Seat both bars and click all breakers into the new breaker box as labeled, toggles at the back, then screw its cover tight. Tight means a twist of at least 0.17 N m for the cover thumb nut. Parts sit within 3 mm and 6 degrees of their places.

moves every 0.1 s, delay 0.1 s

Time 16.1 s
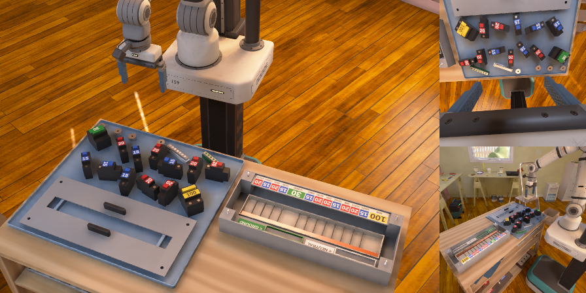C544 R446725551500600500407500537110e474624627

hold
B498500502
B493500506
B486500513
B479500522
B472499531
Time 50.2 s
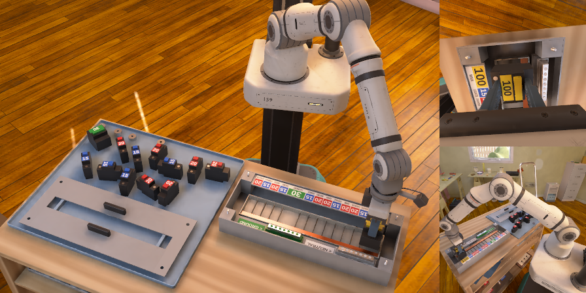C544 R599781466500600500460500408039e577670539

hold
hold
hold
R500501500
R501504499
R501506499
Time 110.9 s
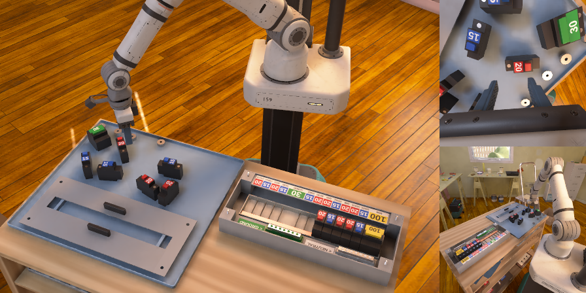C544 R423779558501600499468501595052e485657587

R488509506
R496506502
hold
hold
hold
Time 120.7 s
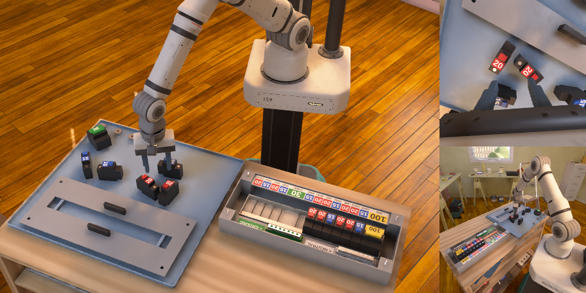C544 R450778522501600500401501488052e500656568

R443501521500514500500
R444501521500511501500
R447501520500509501500
R455503517500506501500
R465505513
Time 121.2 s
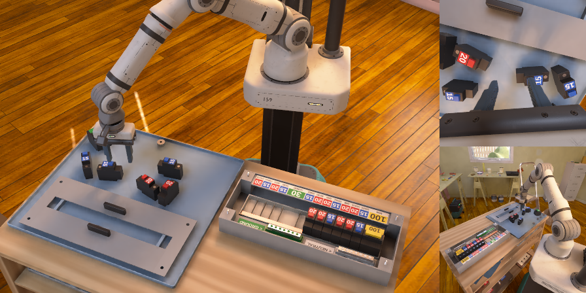C544 R421779532501600500400501510052e485666573

R478507508
R489508504
hold
hold
hold
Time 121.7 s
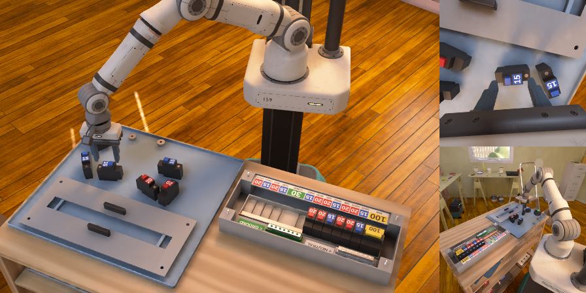C544 R413782535500600500401500511052e479672575

hold
R500507500
R500514500
R500517500
R500515500
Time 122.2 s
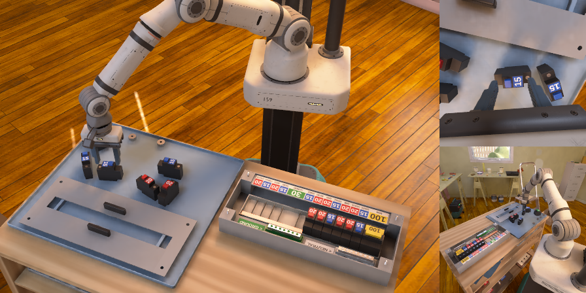C544 R413786535500600500401500511052e478674575

R500511500
R500507500500500500460
R500503500500500500460
R500501500500500500460
R500500500500500500460
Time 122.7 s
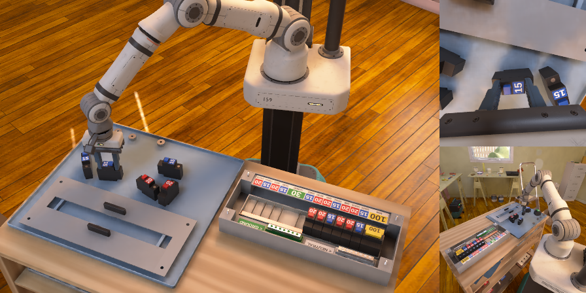C544 R413790535500600500401500511040e477677574

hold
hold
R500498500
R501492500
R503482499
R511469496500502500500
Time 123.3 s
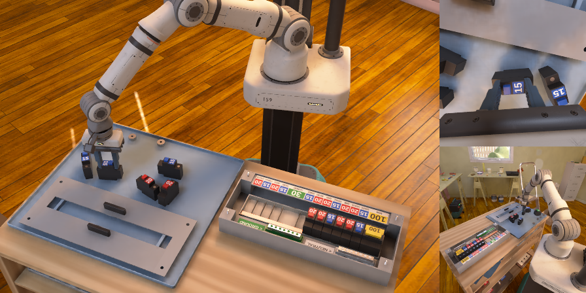C544 R413788535500600500401500511039e477676574

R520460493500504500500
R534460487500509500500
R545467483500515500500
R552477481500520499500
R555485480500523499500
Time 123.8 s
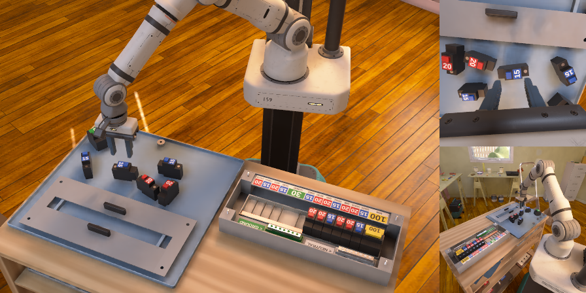C544 R429770529499600500404499527038e488661574

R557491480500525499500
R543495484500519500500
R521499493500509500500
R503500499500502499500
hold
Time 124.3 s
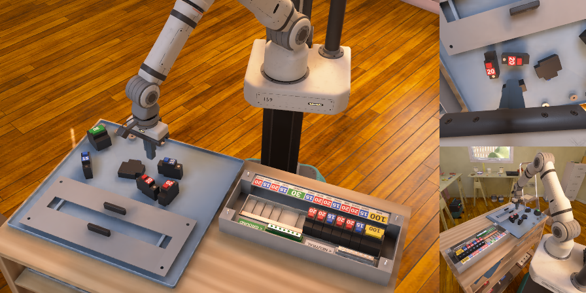C544 R448767522500600500416500554000e501651572

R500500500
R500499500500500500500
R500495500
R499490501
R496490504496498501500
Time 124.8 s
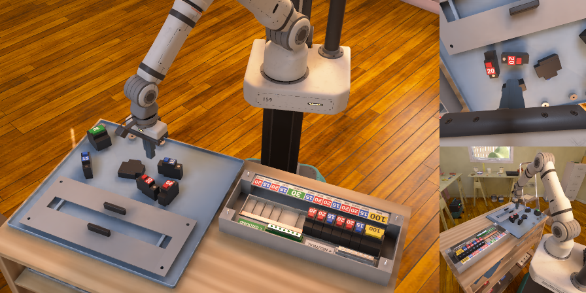C544 R448766522500600500416500554000e502651572

R492494509492496502540
R486501516487493503540
R482506521483490505540
R480510524481489507540
R480510524481489508540
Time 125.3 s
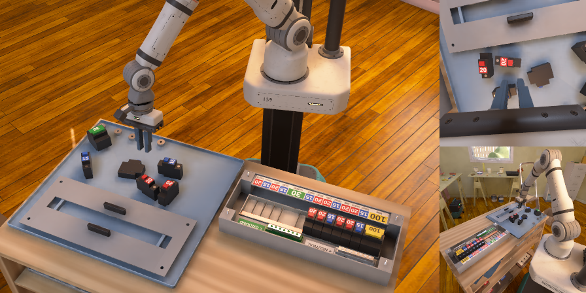C544 R441766530495597475409506541025e499646583

R480510523482490508540
R481510522483491508540
R482513521484491508540
R484519519485492508536
R487526515488494507500
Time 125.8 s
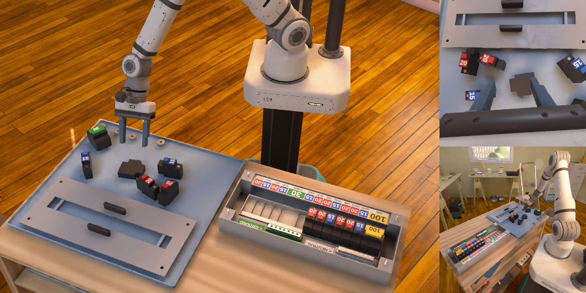C544 R432773542489584447403503525070e489650594

R492531509493496505500
R497531503497498503500
R499527500
R500521500
R500514500
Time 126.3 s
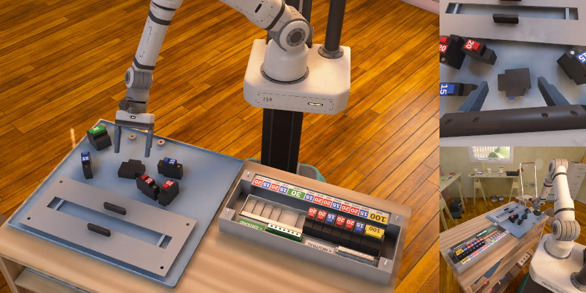C544 R429787544487579441402500521088e479660594

R500507500
R500502500
hold
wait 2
R500501499
R500503499
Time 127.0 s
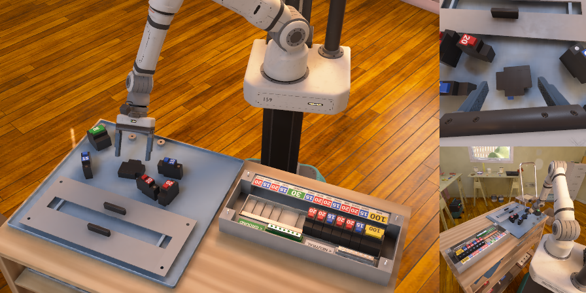C544 R429789544487579441402500521088e478662593

R500505498
R500505498
R499505498
R499505498
R499506498
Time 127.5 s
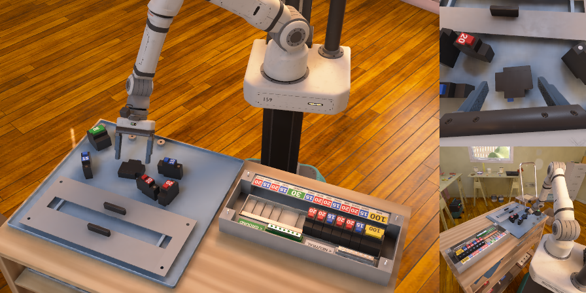C544 R429792543487579441402500521088e477663592

R500506498
R500505498
R500505498
R499506498
R499506498
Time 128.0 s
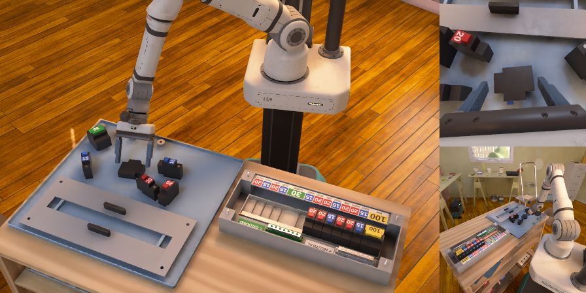C544 R429795542487579441402500521088e476666591

R499505498
R500505498
R500505498
R499506498
R499505498
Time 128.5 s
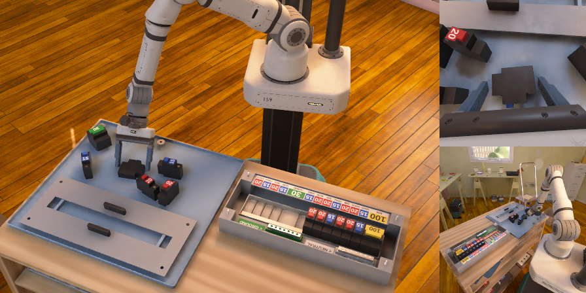C544 R428798541487579441402500521088e474668590

R500504499
R500502499
hold
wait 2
R500500500500500500460
R500500500500500500460
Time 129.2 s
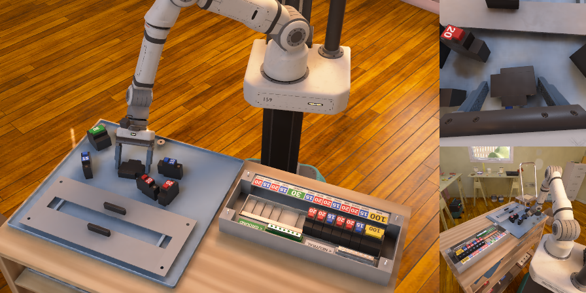C544 R428799540487579441402500521088e473670589

R500500500500500500460
R500499501499500500460
R500499501499500499490
R500499500500500499490
R500500500500500500490
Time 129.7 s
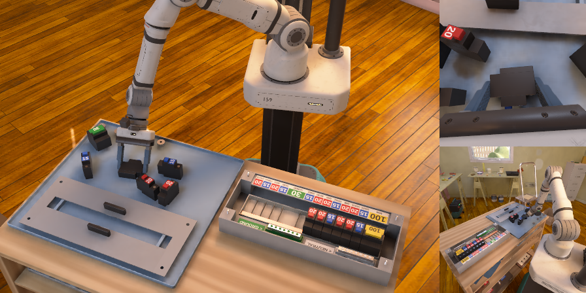C544 R428799540487579440402500521073e473670590

hold
hold
hold
hold
R500491500
R500480500
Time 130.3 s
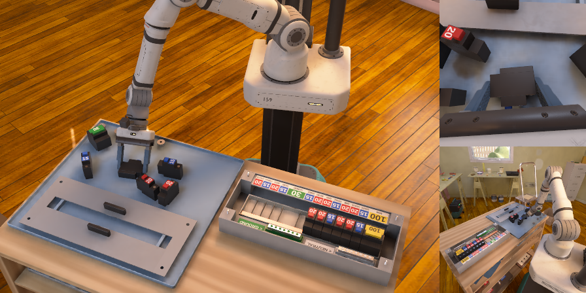C544 R428799540487579440402500521073e473670590

R499463500
R500451500501500500500
R498449501505499499500
R497457502510499499500
R495473503516499498500
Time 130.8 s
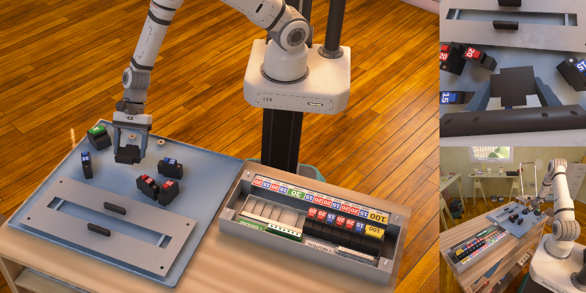C544 R428781540488581442402500521073e482657593

R495486503519499497500
R494493504522499497500
R493497505524499497500
R493500507527499497500
R493502508530499496500
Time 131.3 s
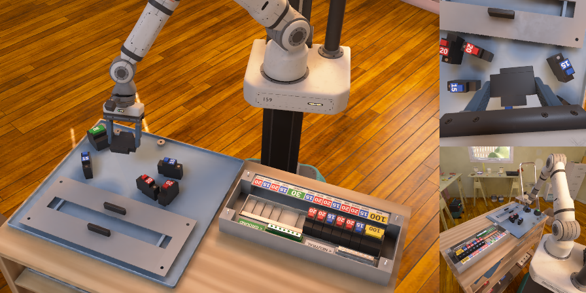C544 R425773543494597478402498518073e489654586

R491501509534498495500
R491500510537498494500
R490499511538498494500
R491498510538499493500
R492498509538499493500
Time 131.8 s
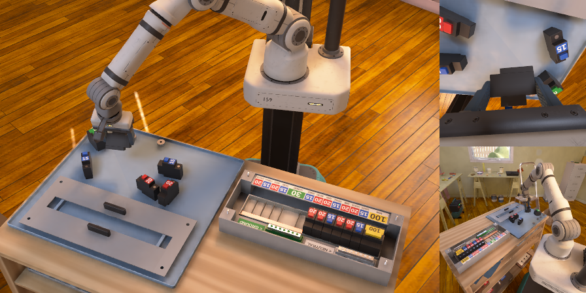C544 R421773547501595532401497514073e484667572

R493504508535499493500
R495515506528499494500
R497526505520499495500
R499536504511499497500
R500538502505499498500
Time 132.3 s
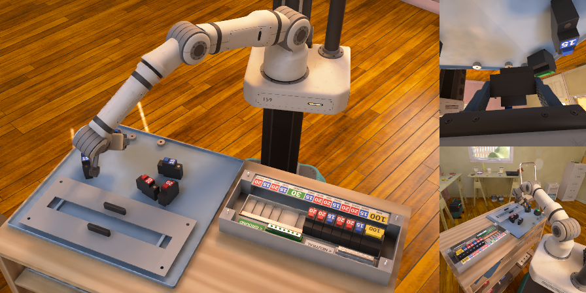C544 R417779550509563577401500511073e476705558

R501533501
R501525500500500500500
R501517500
R500510500
R500506500
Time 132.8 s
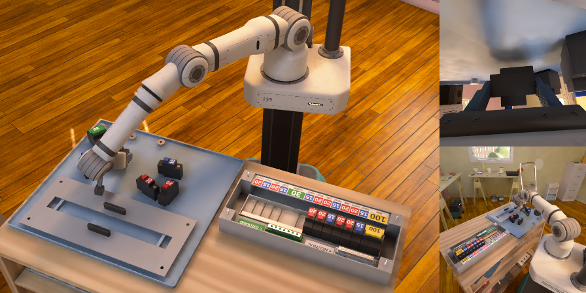C544 R417792551509561579401500511073e476715557

R500504500
hold
hold
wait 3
R501501500
R501504500
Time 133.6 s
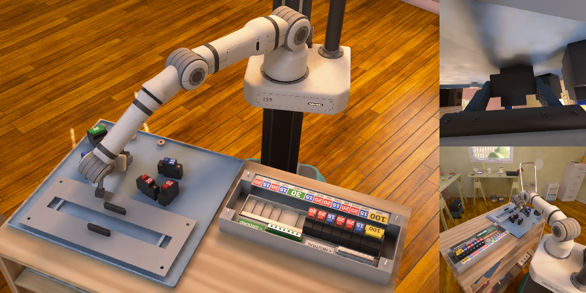C544 R417794551509561579401500511073e476716556

R500506500
R500506500
R500499500
hold
hold
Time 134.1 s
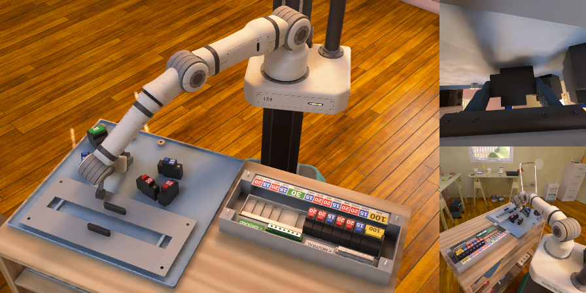C544 R417795550509561579401500511073e476718556

hold
hold
hold
R500500501500500500514
R500499500501501500500
R499492497
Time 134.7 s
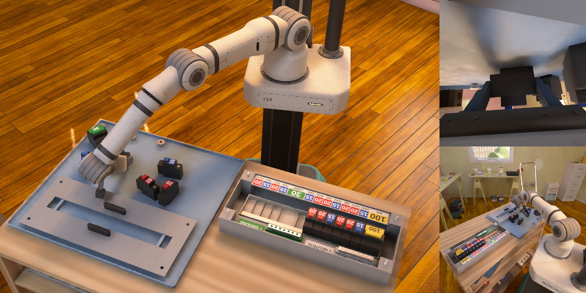C544 R417795550509561579401500511074e476717556

R498483494
R499468492
R499458491499500500500
R499456493497500500500
R499462496493500501500
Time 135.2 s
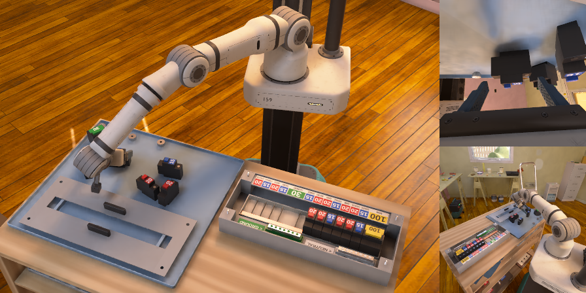C544 R416781547509561578401500512087e477708556

R499474497484500502500
R499486496474500503500
R499496494467500504500
R499501492464501504500
R500503491466501504500
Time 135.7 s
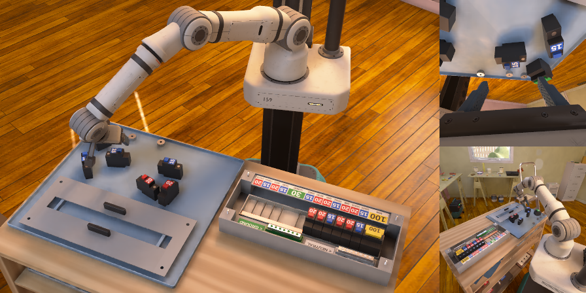C544 R416772545506584554401500511087e479684564

R499502493470500504500
R499501494476500503500
R499500495481500502500
R499500496487500502500
R499499498492500501500
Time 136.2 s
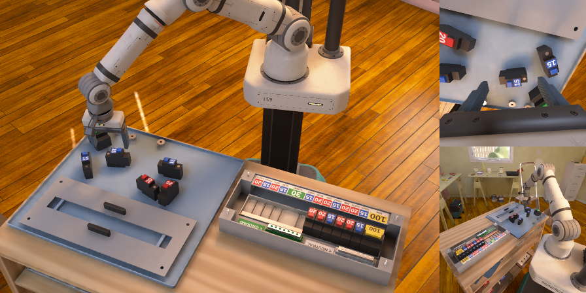C544 R416773541501600508401501511087e482666577

R500499499496500501500
hold
R500500500
hold
R500501501
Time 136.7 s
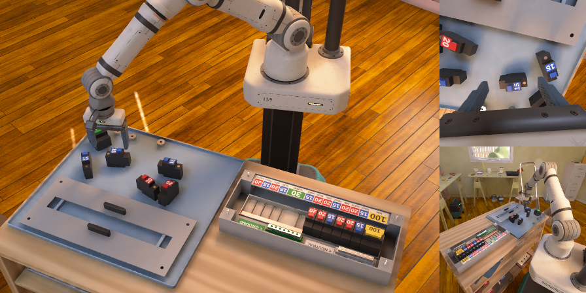C544 R416773541500600500401500511087e483664579

R501504506
R502508513
R503514520500499499500
R504518522500499499465
R503517516
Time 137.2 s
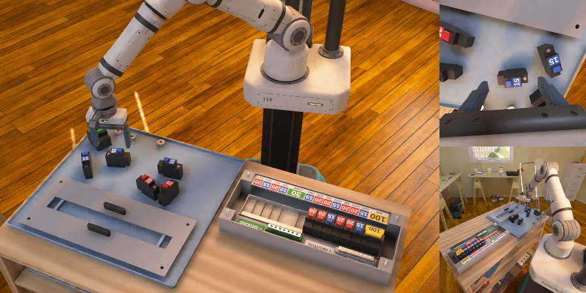C544 R416778547501600500401501511087e482664581

R502512508
R500506502
hold
R500500500
hold
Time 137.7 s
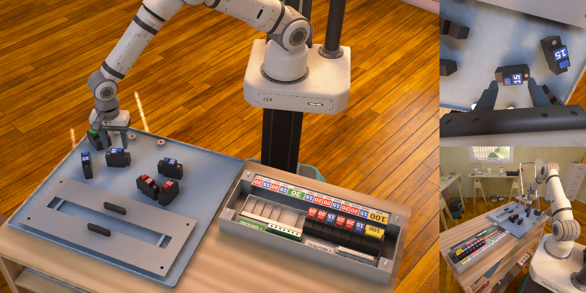C544 R417782550501600500401501511052e480665582

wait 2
R500506500
R500513500
R500517500
R500515500499500501500
R500511500
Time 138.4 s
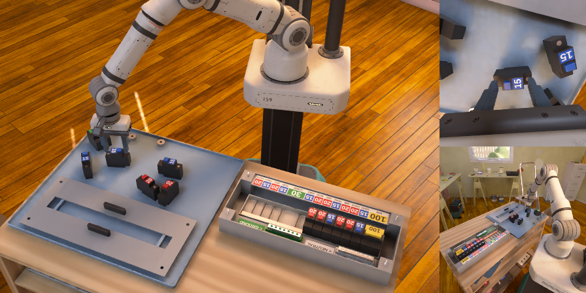C544 R417787550501600500401501511052e479667582

R500507501500500500460
R500503500500500500460
R500501500500500500460
R500500500500500500460
hold
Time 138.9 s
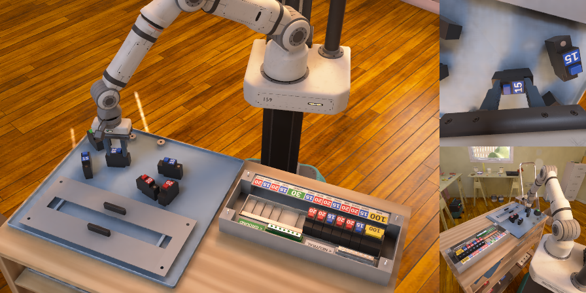C544 R417790550500600500401500511039e477669581

hold
R500498500
R501492500
R503482499
R510469495500501500500
R520459490500504500500
R533460483500509500500
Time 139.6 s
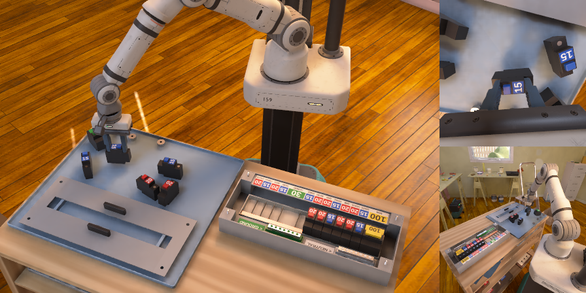C544 R419783549500600500401500511039e481665582

R544467479500515500500
R551477476500520500500
R553484474500524500500
R555491473500525499500
R556495473500526499500
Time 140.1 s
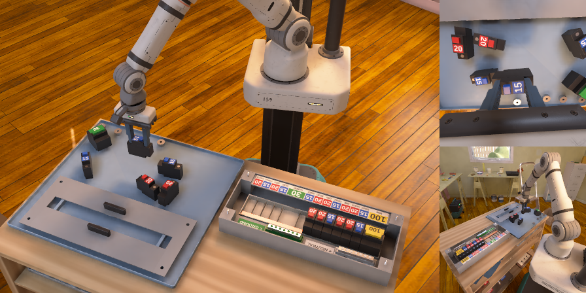C544 R444768537499600500410500543039e501648579

R556498473500526499500
R556500473500526500500
R556503473500526500500
R556504473500526499500
R556504473499526499500
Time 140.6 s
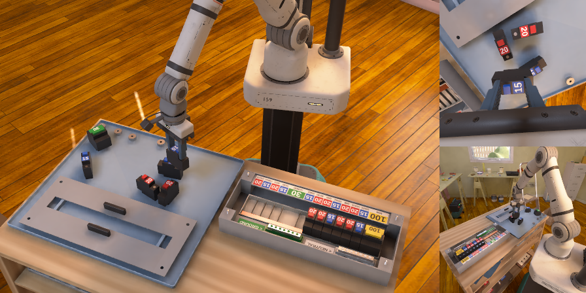C544 R470768525500600500435499576039e513643573

R556504473499526500500
R556505473500526500500
R556505473500525499500
R555505473500525499500
R555504473500526500500
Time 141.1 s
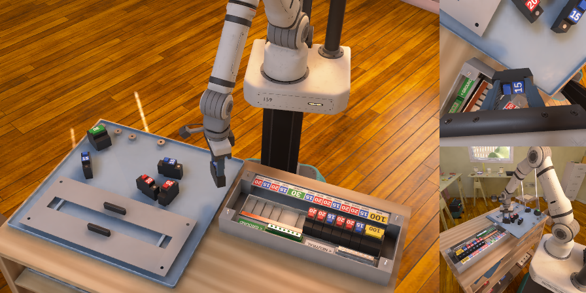C544 R502771510500600500480500598039e529643564

R556504473500526500500
R556504473499526500500
R556505473499524499500
R555505473500522499500
R554505473500518500500
